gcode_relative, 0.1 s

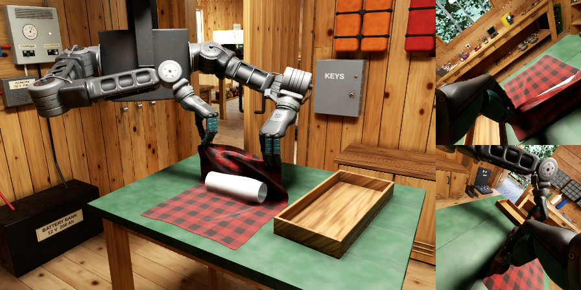R 429 165 152, 1 2 -100, 58 82 2, 0, tips 13 38 126, 22 47 125, 4 49 126, -12 47 122. L 610 304 131, -1 -1 -100, -68 73 0, 0, tips 15 -37 125, 21 -51 126, 5 -49 126, -13 -47 122. Base. Camera 1425 10 446, -94 18 -30, 19 98 -3

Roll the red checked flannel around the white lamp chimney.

T1 G91 G1 X11.9 Y-12.5 Z-6.9
T2 G91 G1 X8.6 Y-9.4 Z-8.8
